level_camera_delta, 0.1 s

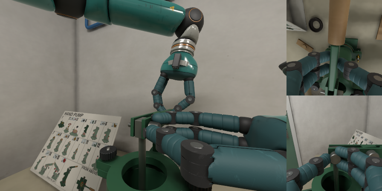R 21 43 127, -89 -2 46, 46 0 89, 6, tips 0 -13 145, 12 9 146, -12 10 146. L 64 40 261, -24 97 -6, 87 19 -45, 5, tips 0 11 145, 12 -11 146, -12 -11 147. Base. Head 25 0. Camera 357, 0 0 100, 100 0 0

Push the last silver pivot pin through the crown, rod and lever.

R497500501500500500494t500518491i500488495m500487495 L499499501500500500495t500472482i500524486m500523489 B500500500 E500500
